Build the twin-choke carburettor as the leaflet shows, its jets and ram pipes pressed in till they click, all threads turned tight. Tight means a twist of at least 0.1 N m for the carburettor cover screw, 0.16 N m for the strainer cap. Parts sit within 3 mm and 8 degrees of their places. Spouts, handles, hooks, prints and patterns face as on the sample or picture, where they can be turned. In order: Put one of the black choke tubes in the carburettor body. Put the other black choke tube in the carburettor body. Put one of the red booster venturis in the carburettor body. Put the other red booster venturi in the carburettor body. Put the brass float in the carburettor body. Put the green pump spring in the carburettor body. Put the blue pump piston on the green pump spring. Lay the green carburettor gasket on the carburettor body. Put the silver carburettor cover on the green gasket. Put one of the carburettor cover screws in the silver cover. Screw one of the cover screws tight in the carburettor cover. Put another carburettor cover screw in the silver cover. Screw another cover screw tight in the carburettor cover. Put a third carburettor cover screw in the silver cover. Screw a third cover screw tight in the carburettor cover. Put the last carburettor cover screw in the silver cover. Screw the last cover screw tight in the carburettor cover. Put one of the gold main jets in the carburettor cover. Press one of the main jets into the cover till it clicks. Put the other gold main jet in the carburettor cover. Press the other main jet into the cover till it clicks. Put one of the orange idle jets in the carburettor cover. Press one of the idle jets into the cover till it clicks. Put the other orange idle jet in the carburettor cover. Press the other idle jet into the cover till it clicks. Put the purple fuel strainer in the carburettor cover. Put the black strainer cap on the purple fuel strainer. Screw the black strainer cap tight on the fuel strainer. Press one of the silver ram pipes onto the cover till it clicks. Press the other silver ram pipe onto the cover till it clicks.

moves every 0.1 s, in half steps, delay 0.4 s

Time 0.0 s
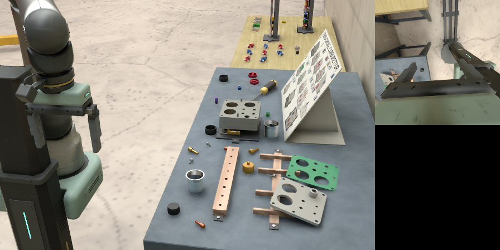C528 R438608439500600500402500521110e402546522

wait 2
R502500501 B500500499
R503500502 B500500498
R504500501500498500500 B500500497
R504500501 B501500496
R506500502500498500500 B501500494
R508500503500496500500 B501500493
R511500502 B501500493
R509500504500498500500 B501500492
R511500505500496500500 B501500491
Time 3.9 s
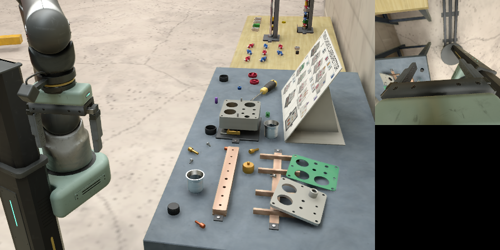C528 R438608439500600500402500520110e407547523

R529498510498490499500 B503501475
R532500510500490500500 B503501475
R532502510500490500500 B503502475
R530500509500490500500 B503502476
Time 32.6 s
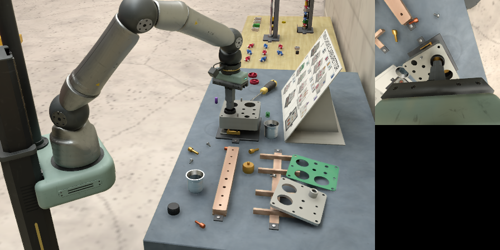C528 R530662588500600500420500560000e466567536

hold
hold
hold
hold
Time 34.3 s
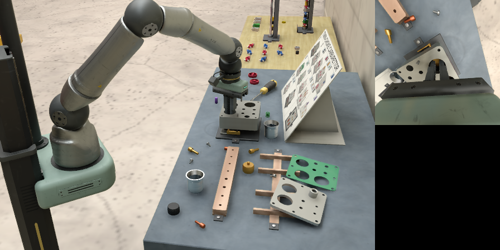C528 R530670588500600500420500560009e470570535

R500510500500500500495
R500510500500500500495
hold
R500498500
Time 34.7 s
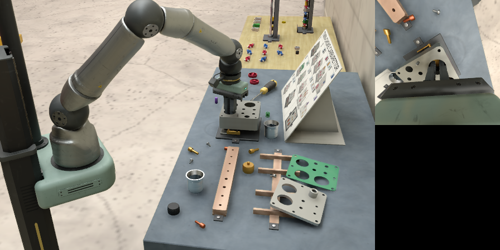C528 R530670588500600500420500560009e470570535

hold
hold
hold
hold
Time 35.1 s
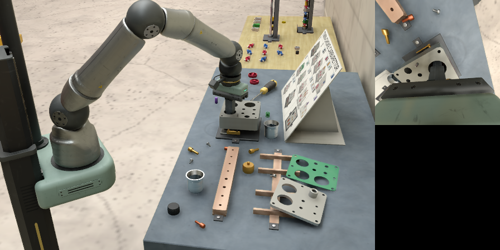C528 R530672588500600500420500560000e470570535

hold
hold
R501500498
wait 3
R500484500
R502466501
R501442503501500498500
R503424507505500496500
R509430530510500492500e478482497
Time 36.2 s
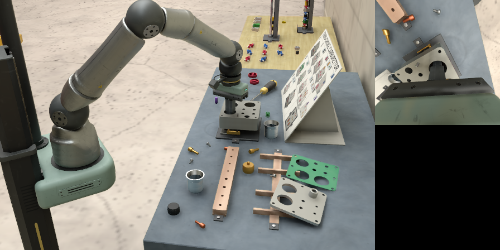C528 R530672588500600500420500560000e470570535

R520452560514500490540
R528486584517500490540
R530510598517500490540
R532522602514500490513
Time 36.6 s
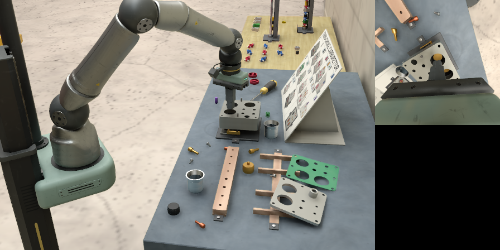C528 R531660589502600502420500560000e465566535

R532522602514500490500
R531522601515500488500
R531522601515500488500e536538546
R532522602515500488500e534542550
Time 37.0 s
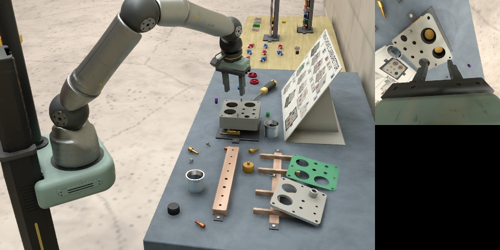C528 R536655606510599513420500560050e468568539

R532522602515500488500e531542555
R532520602514500490500e527542560
R534520600514500490500e525544563
R532522602515500488500e521548562
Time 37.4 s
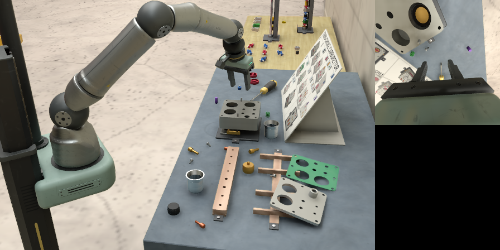C528 R544659628517596523420500560052e477576550

R532520602515502488500e518552563
R532520602515502488500e514556568
R532520602513500487500e511562570
R532520602513500487500e505568571
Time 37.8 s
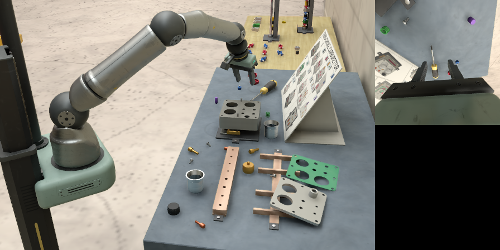C528 R551664650524591533420499560052e483585563

R532520599515500488500
R531518593514500490500
R527518581511500491500
R517522553507500493500
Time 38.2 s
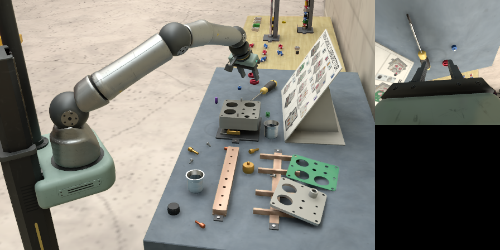C528 R558669673532585542420500560052e487598578

R509524523505500496500
R505514503
hold
hold
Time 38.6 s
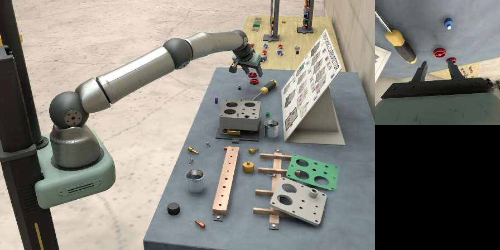C528 R564672691536579549420500560052e486616594

R499512502
R497522501
R497522501
R500514500
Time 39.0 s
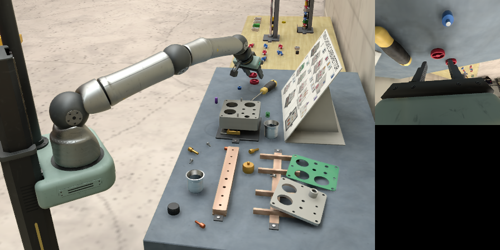C528 R566676696538577551420500560052e486620597

R500514500
R500512500
hold
R500502500
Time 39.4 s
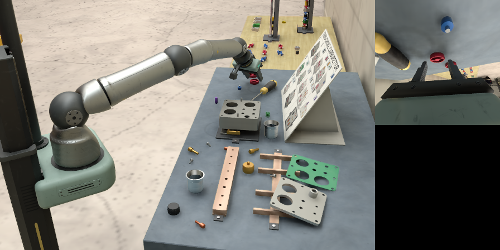C528 R566680696538577552420500560052e486621597

R500500500500500500480
hold
hold
hold
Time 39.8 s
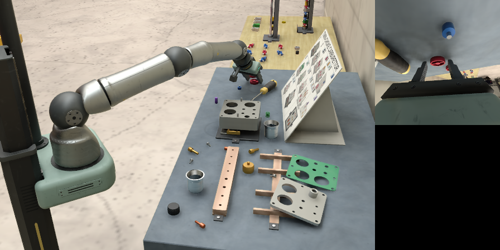C528 R566682696538577551420500560052e486622597

R500500500500500500492
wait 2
R500486500500502500500
R499472497499504502500
R494460484497512505500
R489458466494522508500
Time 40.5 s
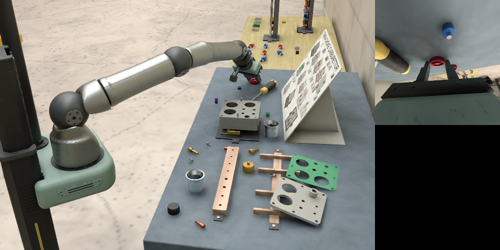C528 R566682696538577551420500560038e486622597

R482464442493530510500
R475478423493532510500
R473482412493534510500
R471482410493534510500
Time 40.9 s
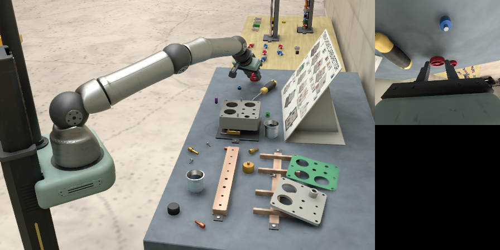C528 R565677695539578549423499564038e485618597

R473482412494534508500e469426467
R473482412494536505500e467432470
R472482413494536505500e460436477
R471482415495534504500e456438482
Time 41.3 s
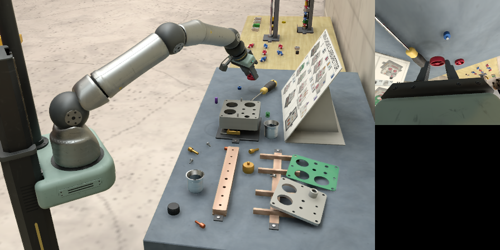C528 R560671679544583536440497580038e481598589

R471482415494534501500e455444481
R471480415496536499500
R472480413496536499500
R472480413495536497500
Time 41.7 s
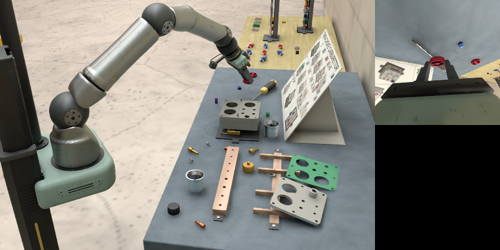C528 R554666659547586520464498593038e473582583

R471480415496534495500
R471480415496534495500
R472480413497534493500
R471480415498534492500
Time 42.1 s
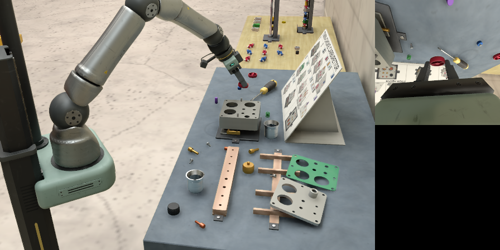C528 R547662640551586504490501600038e463570579

R471478415498534489500
R474482417498534489500
R479502438498530489500
R486522459498526489500
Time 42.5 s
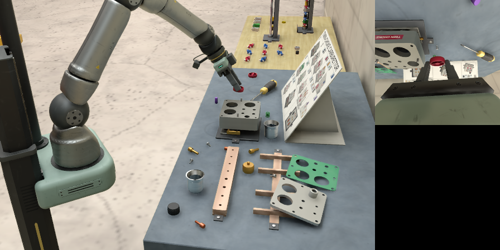C528 R541658621554583489517503599038e452561576

R494532481500516493500
R499530494499506497500
R501518498e514508505
hold
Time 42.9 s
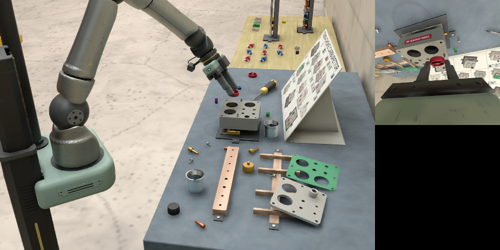C528 R534655604556579474541501591038e444556574

hold
hold
hold
hold
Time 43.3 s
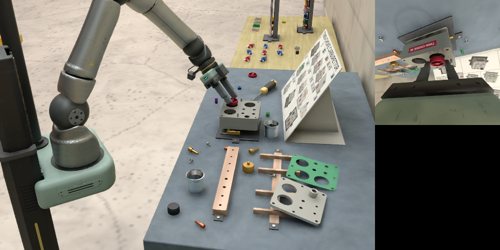C528 R534661601557576469547500588038e446558576

R499502502500498500500
R498506503500494500500
R499506502
R500506500
R500508500
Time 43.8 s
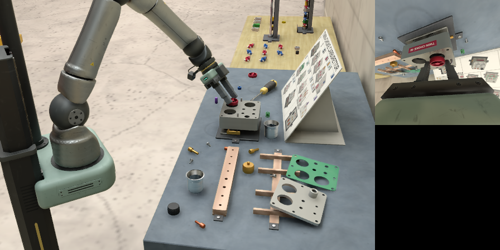C528 R534661601557576469547500588038e446558576

R500508500
hold
hold
R500494500
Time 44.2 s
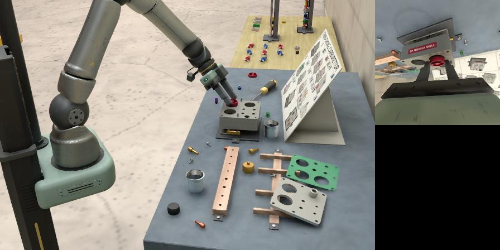C528 R534662602557577471545500589038e446558576

R500486500
hold
R500496500
R500500500
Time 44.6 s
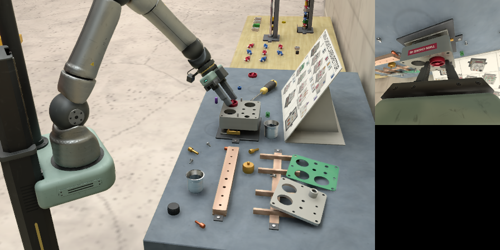C528 R533663602558576471545500589038e446558577

hold
hold
R497504501500498500500
R497506501
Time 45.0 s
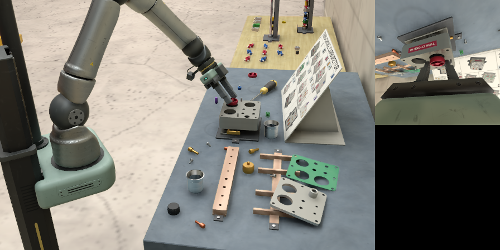C528 R533661602557577471545500589038e446558576

R500506500
R500508500
R500508500
R500506500
hold
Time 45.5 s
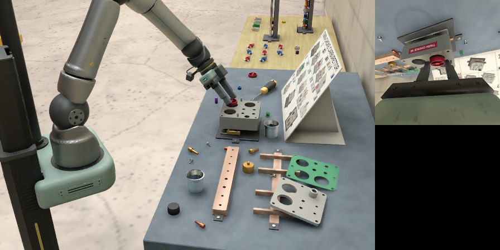C528 R533662602558576471544500590038e445558576

hold
R499504502
R499504502500498500510
R500502500500498500508
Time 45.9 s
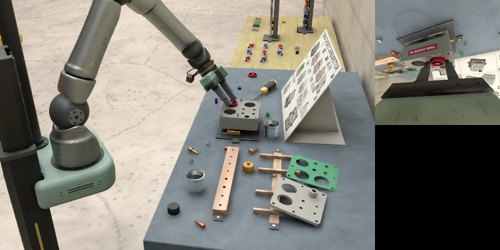C528 R533663602558576471544500590038e446558576

R500500500
hold
R500500500
hold
hold
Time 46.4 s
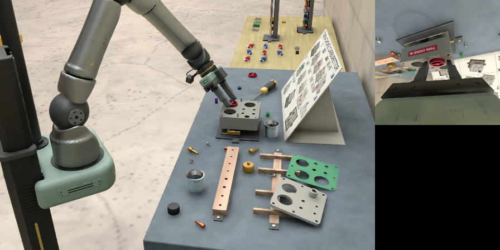C528 R533664602558576472543500590046e446558577

R500498500507502514500
R500496500514502529500
R501496498516500533500
R500496500516498533500
R499496502516498533500
R500496500516500533500
R500498500515500535500
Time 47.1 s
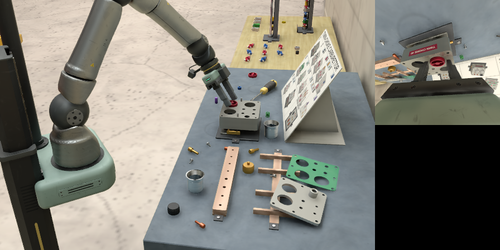C528 R533663602547585477544500590046e448558573

R500498500515500535500
R499496502515500532500
R497496501514500529500
R498496499508500520500
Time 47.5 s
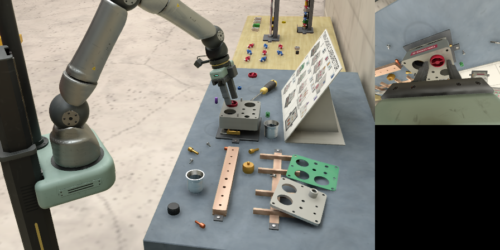C528 R533662602524596489544499590046e454559565

R501496498
hold
hold
R500500500500500500460
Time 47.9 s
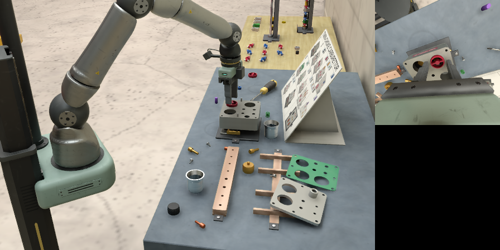C528 R533661602503600499544500590046e462563559

R500500500500500500460
R500500500500500500460
R500500500500500500484
hold
hold
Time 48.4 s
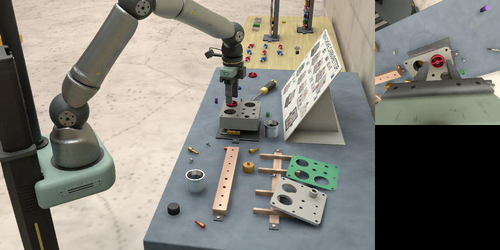C528 R533661602500600500544500590046e463564559

hold
hold
hold
R500506500
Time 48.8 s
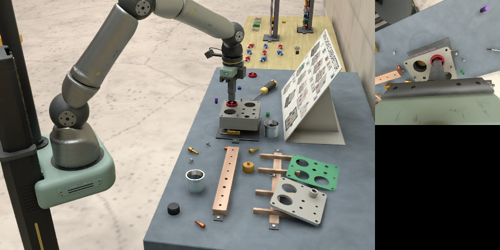C528 R533661602500600500544500590000e463564559

R500512500
R500516500
R500514500
R500514500
R500514500
R501514498
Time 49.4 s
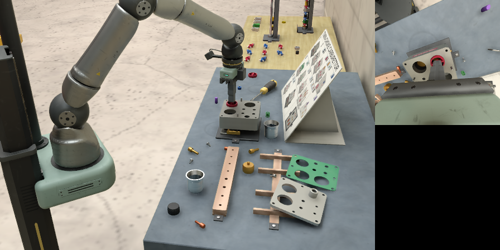C528 R533662602500600500544500590000e463564559

R501512498
R500510500
hold
hold
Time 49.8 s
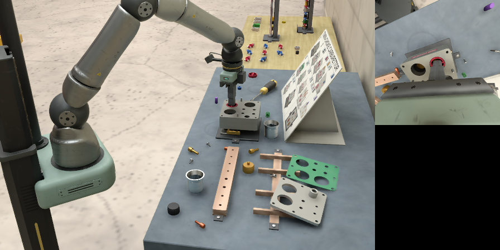C528 R533665602500600500544500590000e464565559

R500494500
R500478500503502499500e492494490
R503462509506514495500e483486489
R507458522510524492540
R513478545513528492540
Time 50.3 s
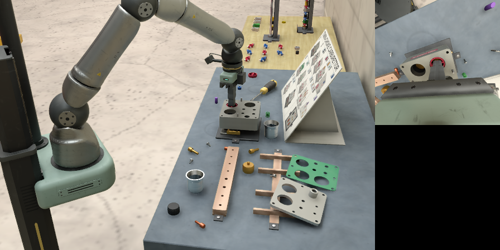C528 R533666602500600500544500590000e465565559

R519500561516530491540
R520512570516532491513
R520512574517532492500
R520512574517530492500
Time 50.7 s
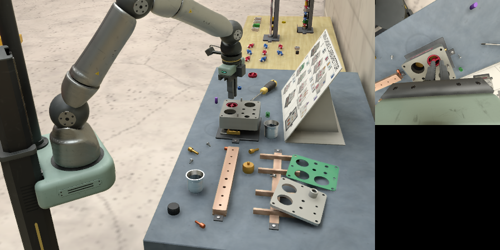C528 R534658605504600505554493584025e462563558

R521510572519530494500
R519510571521530495500
R520510570519530496500
R521510572519530496500
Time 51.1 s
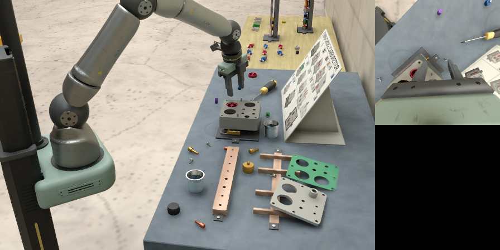C528 R539661621513598515572480567052e463565564

R521510572519530496500
R519510571521530497500
R519510571524528497500
R519510571523528499500
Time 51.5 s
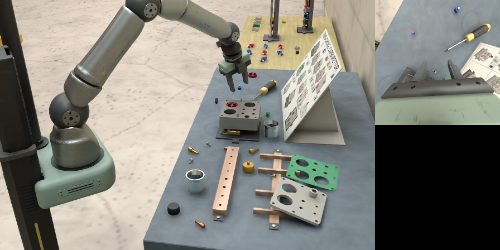C528 R543662635520595524583470548052e466569571

R521508572523528499500
R519510571524528500500
R519510571525526502500
R519508571525526502500
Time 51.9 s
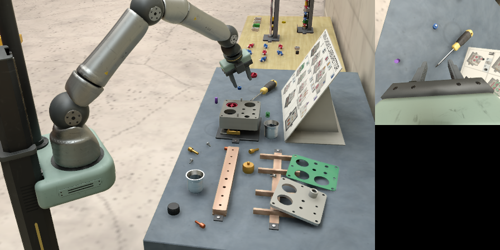C528 R548665653530589535591462519052e467574579

R519510571526526501500
R519508571526524501500
R520508570527524504500
R520508570528524505500
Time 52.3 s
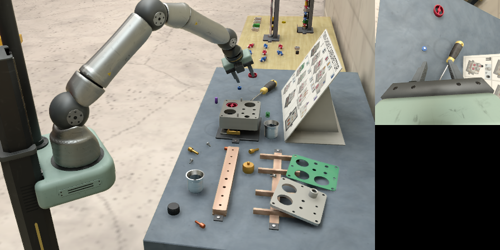C528 R553667668537582543592462492052e469580588

R519508571528522505500
R519510571527522506500
R518508570529522507500
R518508570530520506500
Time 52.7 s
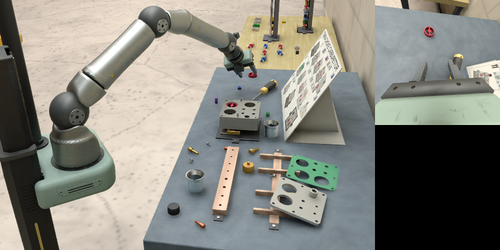C528 R558669684544574551589469468052e470589597

R520508570530520506500
R519510568529518507500
R518510563527516506500
R512516539519510503500
